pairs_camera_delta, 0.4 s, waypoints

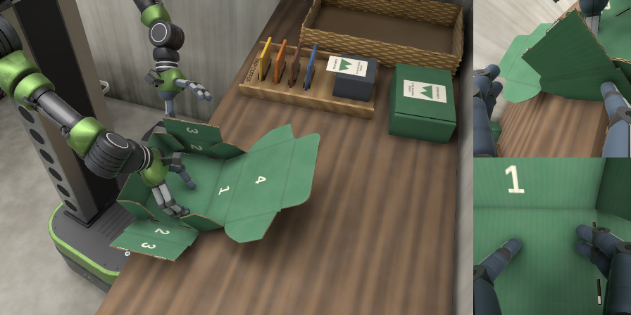R -123 99 1047, 56 68 47, -18 65 -73, 69, tips 0 -49 145, 12 37 146, -12 37 146. L -121 -108 1111, 48 77 -42, -57 63 52, 126, tips 0 72 146, 12 -71 147, -12 -71 147. Base. Camera 1687, 0 -67 -74

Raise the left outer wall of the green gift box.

R: position x=-3 y=+9 z=+9 rotation rx=-2.3 ry=-1.1 rz=+1.0 grip=-17 thumb thumb_x=+0 thumb_y=+14 thumb_z=+1 index index_x=+0 index_y=+0 index_z=+0 middle middle_x=+0 middle_y=+0 middle_z=+0 | L: position x=+6 y=-12 z=+30 rotation rx=-1.1 ry=-7.2 rz=+0.9 grip=-1 thumb thumb_x=+0 thumb_y=-2 thumb_z=+0 index index_x=+0 index_y=+0 index_z=+0 middle middle_x=+0 middle_y=+0 middle_z=+0 | base forward=+0 left=+0 turn_left=+0.0
